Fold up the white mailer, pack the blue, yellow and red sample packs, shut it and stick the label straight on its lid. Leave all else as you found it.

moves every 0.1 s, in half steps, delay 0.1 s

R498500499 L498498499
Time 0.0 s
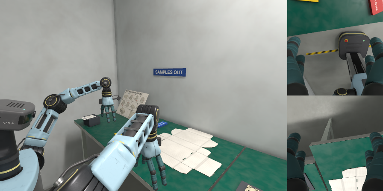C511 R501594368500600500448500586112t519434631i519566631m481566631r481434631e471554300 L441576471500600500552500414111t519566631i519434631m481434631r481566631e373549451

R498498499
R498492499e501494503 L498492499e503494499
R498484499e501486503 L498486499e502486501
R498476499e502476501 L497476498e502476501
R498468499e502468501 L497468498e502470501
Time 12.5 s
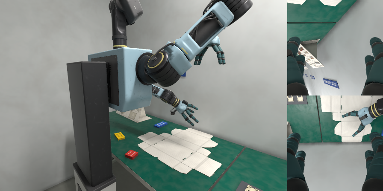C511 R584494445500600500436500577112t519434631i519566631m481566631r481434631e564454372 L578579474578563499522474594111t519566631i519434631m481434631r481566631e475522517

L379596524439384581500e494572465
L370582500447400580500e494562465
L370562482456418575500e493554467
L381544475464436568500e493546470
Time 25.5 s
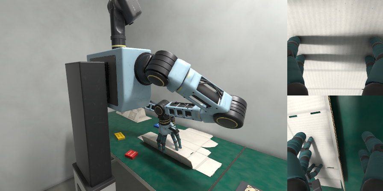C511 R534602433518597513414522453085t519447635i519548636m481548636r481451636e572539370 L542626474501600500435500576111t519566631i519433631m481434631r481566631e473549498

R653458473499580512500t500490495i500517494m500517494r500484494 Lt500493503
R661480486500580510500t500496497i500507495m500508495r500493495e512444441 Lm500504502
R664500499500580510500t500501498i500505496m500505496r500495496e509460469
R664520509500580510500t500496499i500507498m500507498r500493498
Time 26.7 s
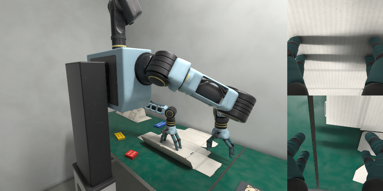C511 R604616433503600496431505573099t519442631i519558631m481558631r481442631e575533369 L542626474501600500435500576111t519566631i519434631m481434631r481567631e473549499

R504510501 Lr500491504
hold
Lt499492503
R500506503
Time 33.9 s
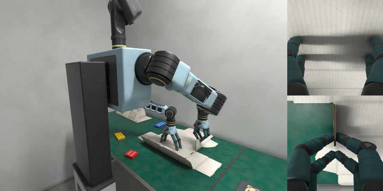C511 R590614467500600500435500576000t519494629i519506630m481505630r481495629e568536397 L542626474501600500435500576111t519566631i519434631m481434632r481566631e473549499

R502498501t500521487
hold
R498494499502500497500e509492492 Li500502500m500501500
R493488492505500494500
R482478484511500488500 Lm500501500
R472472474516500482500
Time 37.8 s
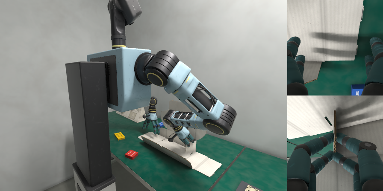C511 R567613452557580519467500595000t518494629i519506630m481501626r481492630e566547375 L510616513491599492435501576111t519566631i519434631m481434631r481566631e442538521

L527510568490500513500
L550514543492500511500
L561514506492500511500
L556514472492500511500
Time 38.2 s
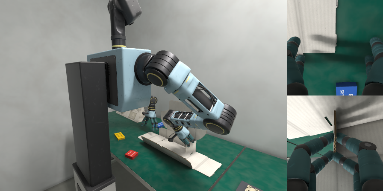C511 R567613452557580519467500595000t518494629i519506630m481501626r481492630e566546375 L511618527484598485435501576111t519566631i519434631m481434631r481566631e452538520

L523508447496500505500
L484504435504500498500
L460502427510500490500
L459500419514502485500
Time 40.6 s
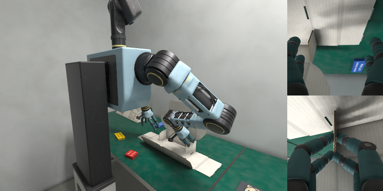C511 R566613452557580519467500595000t518494629i519506630m481501626r481492630e566546375 L507602497526594522435500576111t519566631i519434631m481433631r481566631e427536522

L408510476518500479500
hold
L482502494
hold
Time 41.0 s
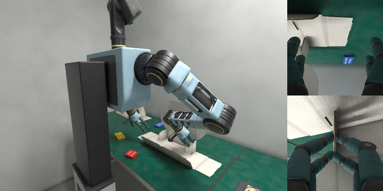C511 R566613452557580519467500595000t518494629i519506630m481501626r481492630e566546375 L490603495539586532435501576111t519566631i519434631m481434631r481566631e411530519

hold
hold
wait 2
L506502499
hold
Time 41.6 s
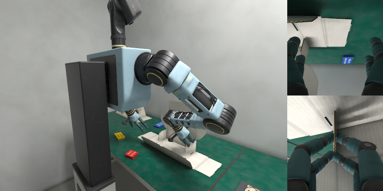C511 R566613452557580519467500595000t518494629i519506630m481501626r481492630e566546375 L490603495539586533435501576111t519566631i519434631m481434631r481566631e411530519

hold
hold
hold
L464514481510500490500
L437530465517500480500
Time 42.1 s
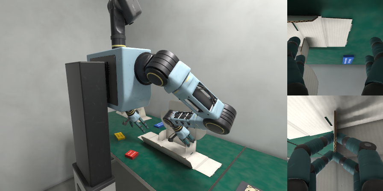C511 R566613452557580519467500595000t518494629i519506630m481501626r481492630e566546375 L490603495539586533435501576111t519566631i519434631m481434631r481566631e411530519

L446554472517500480500e477518478
L484570495e505530486
L521584518
L539584532t500498500i500502500m500501500r500499500
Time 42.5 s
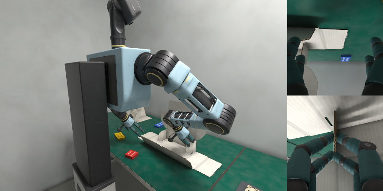C511 R566613452557580519467500595000t518494629i519506630m481501626r481492630e566546375 L483612492547579540435500576111t519566631i519434631m481434631r481566631e409534516

L551550539495500506500t500496501i500508502m500507502r500493502
L560508540490500513500t500496500i500505500m500505500r500495500
L571478531485500516500t500497501i500506502m500505502r500494502
L581468519483500520500t500491502i500515503m500514503r500486503
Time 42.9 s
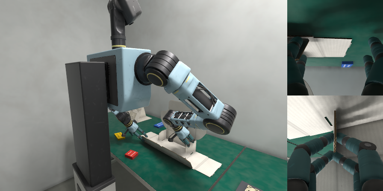C511 R566613452557580519467500595000t518494629i519506630m481501626r481492630e566546375 L491620498544582538435500576106t519562632i519439632m481439632r481561632e415537517

L578474503480500523500t500483503i500526503m500526503r500474503
L569482492479500524500t500483502i500526502m500527502r500474502
L559488485475500526500t500484500i500524499m500525499r500475499
L556490479475500526500t500489499i500515498m500515498r500484498
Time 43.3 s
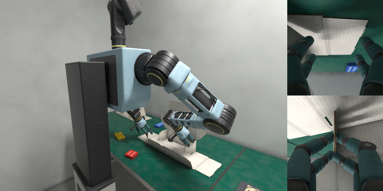C511 R566613452557580519467500595000t518494629i519506630m481501626r481492630e566546375 L503616499533590529435500576066t519546634i519464635m481462635r481538635e425539519

L551496473476500525500t500486496i500516494m500517494r500483494
L547500468479500524500t500502497i500485496m500487497r500513497
L542504464480500523500t500513498i500470496m500477498r500524498e569514495
L541506463482500521500t500499500i500482499m500492500r500509500
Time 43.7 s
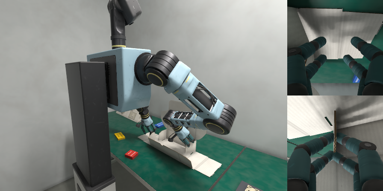C511 R566613452557580519467500595000t518494629i519506630m481501626r481492630e566546375 L509616495521596518435500576041t519534632i519476631m481475632r481524631e433541519

L536508459482500521500t500505500i500479497m500490499r500510499
L530512457482500521500t500500499m500497499r500503499
L525514454482500521500
L522518451483500520500t500499500i500503501m500500499r500499500
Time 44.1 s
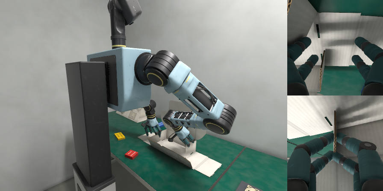C511 R566613452557580519467500595000t518494629i519506630m481501626r481492630e566546375 L515617489509599508435500576075t519542631i519450629m481459631r481541631e444543517

L512524444488500513500t500496500i500511502m500507500r500493500
L503530440t500491500i500520502m500515499r500485499
L497528445t500484498i500528499m500524497r500476496
L495514461t500482497i500528496m500526495r500474495
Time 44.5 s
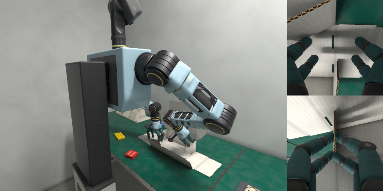C511 R566613452557580519467500595000t518494629i519506630m481501626r481492630e566546375 L517621479500600500435500576060t519537631i519460631m481466631r481534631e451548512

L505470494t500501501i500500501m500495501r500505501
L513426522t500505501i500493501m500490502r500510502
L516388542t500507502i500487503
L513378545t500499500i500495501m500497501r500503501
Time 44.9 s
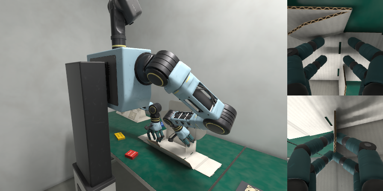C511 R566613452557580519467500595000t518494629i519506630m481501626r481492630e566546375 L518616478501600500435501576045t519532631i519470631m481471631r481529631e452546514

L519400542i500500501
L526438532t500495500i500505499m500504500r500496500
L524490521
L516528509t500498500i500504499m500504500r500496500
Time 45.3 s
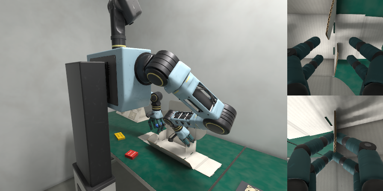C511 R566613452557580519467500595000t518494629i519506630m481501626r481492630e566546375 L520601483501600500435501576045t519530631i519468632m481470631r481530631e452541517

L506552505t500492498i500514497m500514497r500486497
L502562501t500495500i500504500m500505500r500495500
L500566500i500504500m500502500
L501564498t500495499i500508498m500508498r500492498
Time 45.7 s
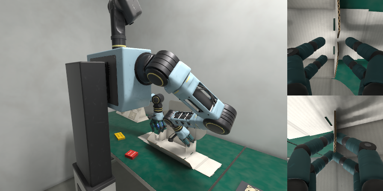C511 R566613452557580519467500595000t518494629i519506630m481501626r481492630e566546375 L522609485500600500435500576029t519523630i519478630m481479630r481521630e453544515

L500546500t500500501i500500501m500498501r500502501
hold
Lt500503501
Lt500495500i500503501m500504501r500497501
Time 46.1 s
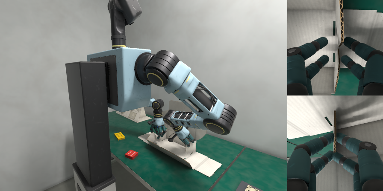C511 R566613452557580519467500595000t518494629i519506630m481501626r481492630e566546375 L522616485500600500435500576027t519522631i519479631m481479631r481521631e453545514

L501500498m500505500
Li500505500m500506500r500495500
Lt500495500i500505500m500506500r500494500
Lt500495500i500505500m500506500r500494500
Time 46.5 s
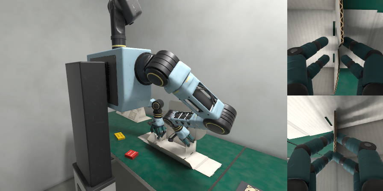C511 R566613452557580519467500595000t518494629i519506630m481501626r481492630e566546375 L522616485500600500435500576019t519517631i519482631m481482631r481518631e453545514

Lt500495500i500505500m500506500r500494500
Lt500495500i500505500m500506500r500494500
Lt500495500i500505500m500506500r500494500
Lt500495500i500505500m500506500r500494500
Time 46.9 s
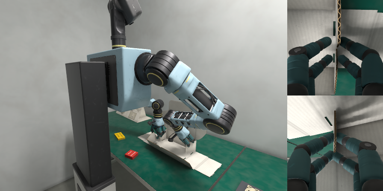C511 R566613452557580519467500595000t518494629i519506630m481501626r481492630e566546375 L522616485500600500435500576009t519512631i519487631m481489631r481512631e453545514

Lt500495500i500505500m500505500r500494500
Lt500495500i500505500m500501500r500499500
Lt500497498i500505498m500507497r500493497
Lt500490494i500516491m500518490r500482490
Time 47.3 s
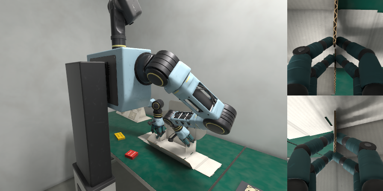C511 R566613452557580519467500595000t518494629i519506630m481501626r481492630e566546375 L522616485501600500435500576000t519507632i519491632m481492632r481509632e453545514

Lt500484490i500526484m500528483r500472483
Lt500481489i500528481m500530480r500470480
Lt500482490i500527483
Lr500471481
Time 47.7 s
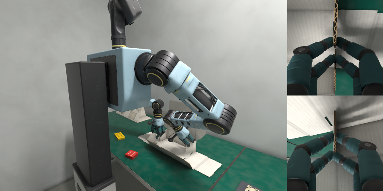C511 R567613452557580519467500595000t518494629i519506630m481501626r481492630e566546375 L522616485500600500435500576000t519506630i519493630m481494631r481507631e453545514

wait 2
L504502501504500495500
L508506503507500490500
L510510503511500488500
L512514507512500487500
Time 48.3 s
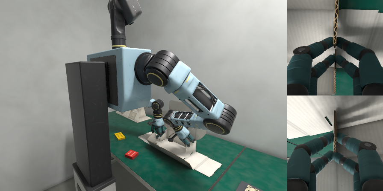C511 R567613452557580519467500595000t518494629i519506630m481501626r481492630e566546375 L523616485503600502435501576000t519506630i519493630m481494631r481507631e453546514

L512516507510500490500m500527482r500473482
L513520510509500492500
L510526510e504502498
L510530513
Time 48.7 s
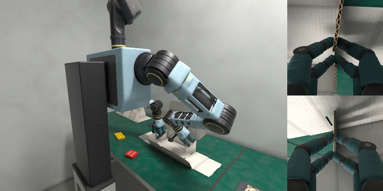C511 R567613452557580520467500594000t518494629i519506630m481501626r481492630e566546375 L524617485509599507435500576000t518506630i519493630m481495631r481506631e452546513

L511534516
L511536516
L509536514
L508538516
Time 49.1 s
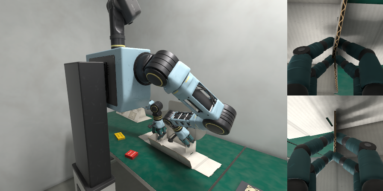C511 R566613451557580520467500594000t519493629i519506630m481501626r481492630e566547375 L525619485510599508435500576000t518505630i519493631m481494631r481506630e453546513

L506540515
L505540514
L503540512
L500538510
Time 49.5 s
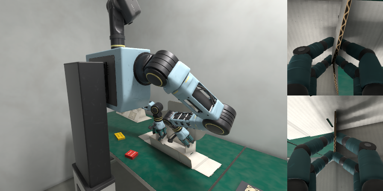C511 R566613451557580520467500594000t519493629i519506630m481501626r481492630e566547375 L526621486511599509435501576000t518505630i519493631m481493631r481505629e454547512

hold
L500534507
hold
L500532507
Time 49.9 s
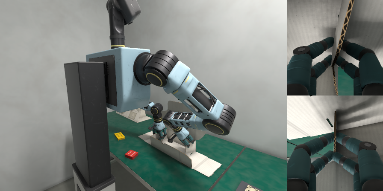C511 R566613451557580520467500594000t519493629i519506630m481501626r481492630e566547375 L526622486512599509435501576000t518505630i519493631m481493631r481505629e454547512

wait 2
Lt501479487i500533476m500535475r500468478
Rt500517491i500473482m500479487r500528483 Lt501478486i500534475m500536473r500467477
Rt500506497i500490495m500493496r500510495 Lm500537473
Rt500499500i500501500m500501500r500499500 Lr500467476
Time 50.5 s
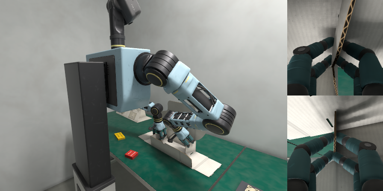C511 R566613451557580520467500594000t519493629i519506631m481501626r481492630e566547375 L526622486512599509435501576000t518505629i519493631m481493631r481505629e454547512

Rt500497500i500503500m500503501r500497500
Rt500495500i500505500m500506501r500495500
Rt500493500i500509499m500512504r500494500
Rt500493500i500507500m500518506r500494500
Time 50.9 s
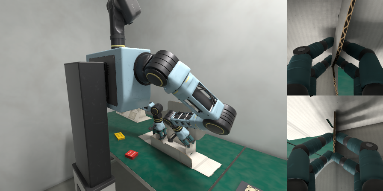C511 R566614451556581519467500594005t519489630i519510631m481501624r481488630e566546375 L526622486512599509435501576000t518505629i519493631m481493631r481505629e454547512

Rt500496501m500522509r500497501
R502502501t500499501m500514506
R482472497m500503502
R465442483498498503500t500493500i500508500m500504499r500493500
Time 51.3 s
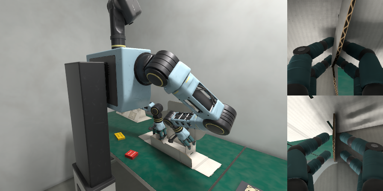C511 R566614451555582518467501594016t519484631i519516631m481520632r481484631e566547375 L526622486512599509435501576000t518505629i519493631m481493631r481505629e454547512

R464424445491488516500t500488500i500513500m500508499r500487500
R478426400481476531500t500495500i500506500m500503499r500494500
R499446362476466542500t500487500i500513500m500512500r500486500
R515470344472462547500t500495500i500506500m500505500r500494500
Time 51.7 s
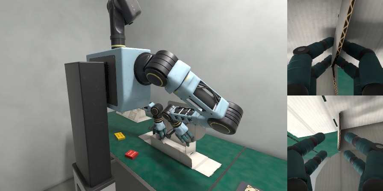C511 R560603441545587518460502592033t519475631i519525631m481525631r481475631e571539361 L526622486512599509435501576000t518505629i519493631m481493631r481505629e454547512

R530500337471460548500t500483500i500517500m500517500r500483500
R539526346472462547500t500496500i500505500m500505500r500495500
R539556382481472536500t500486500i500514500m500515500r500486500
R534582425489486522500t500479500i500522500m500522500r500478500
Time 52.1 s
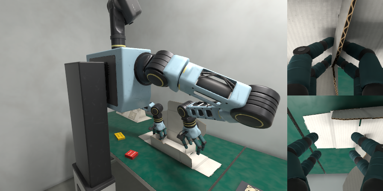C511 R563603415518598511440502580057t519463631i519536631m481536631r481464631e570522338 L526622486512599509435501576000t518505629i519493631m481493631r481505629e454547512

R524600465t500474500i500526500m500526500r500474500
R517602490i500522500m500523499r500477499
R528576516492500507500t500489499i500514499e510534540
R544544541489500512500r500494499
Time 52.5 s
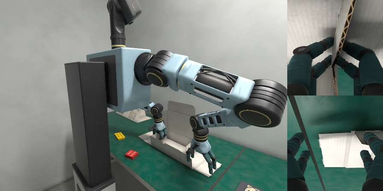C511 R567618407511599509437500578108t519437631i519562632m481562632r481438632e569525339 L526622486512599509435501576000t518505629i519493631m481493631r481505629e454547512

R550518563485500516500m500502500
R544508581485500516500
R522504590490500513500
R503504592
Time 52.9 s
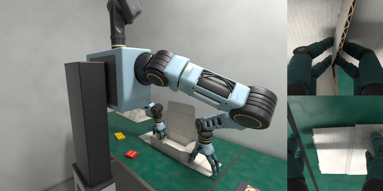C511 R574622416502600502437500578112t519434631i519566631m481566631r481434631e573530352 L526622486512599509435501576000t518505629i519493631m481493631r481505629e454547512

R478504589
R458506579
R439506564
R428508549
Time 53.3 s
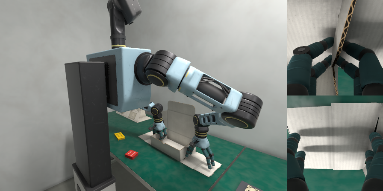C511 R570623430500600500437500578112t519434631i519565632m481566631r481434631e573536362 L526622486512599509435501576000t518505629i519493631m481493631r481505629e454547512

R422508527i500503499
R423508509
R440506497
R462496494
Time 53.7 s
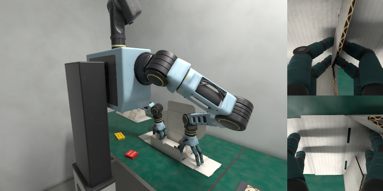C511 R559624434501600500437500578112t519434631i519565631m481566631r481434631e572539365 L526622486512599509435501576000t518505629i519493631m481493631r481505629e454547512

R497460498499500502500e513480490
R521420498i500503499e523458482
R538384496
R550374487
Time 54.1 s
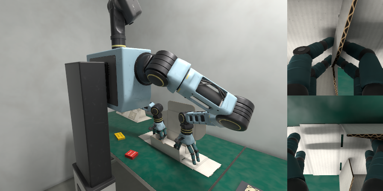C511 R556619433501600501437500578112t519434631i519566631m481566631r481434631e573537364 L526622486512599509435501576000t518505629i519493631m481493631r481505629e454547512

R570400457497498500500
R591436423496500499500i500499500
R609472399494500498500
R619492389
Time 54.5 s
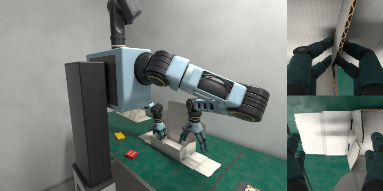C511 R565601427501600500437500578112t519434631i519568631m481566631r481434631e576527354 L526622486512599509435501576000t518505629i519493631m481493631r481505629e454547512

R622512392494500498500
R622526394
R620542400495500496500
R614552408495500496500
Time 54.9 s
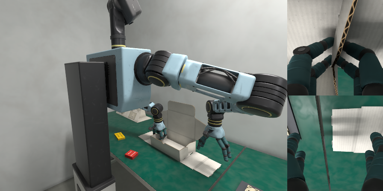C511 R584602408501600498437502578112t519434631i519566631m481566631r481434631e572518340 L526622486512599509435501576000t518505629i519493631m481493631r481505629e454547512

R583542437
R545526467
hold
hold
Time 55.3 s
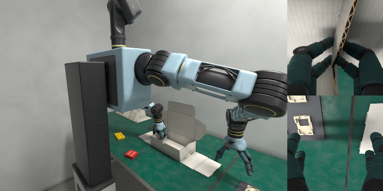C511 R598608396502600497437504577112t519434631i519566631m481566631r481434631e571517337 L526622486512599509435501576000t518505629i519493631m481493631r481505629e453547512

hold
R502500504498500499500
hold
hold
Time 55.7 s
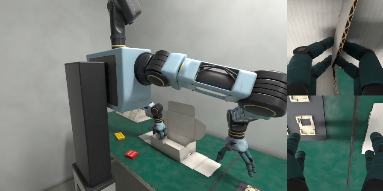C511 R599608395503600496437505577112t519434631i519566631m481566631r481434631e571517337 L526622486512599509435501576000t518505629i519493631m481493631r481505629e454547512

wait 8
Lm500536473
R510518513
R524544525
R538568536e518540556
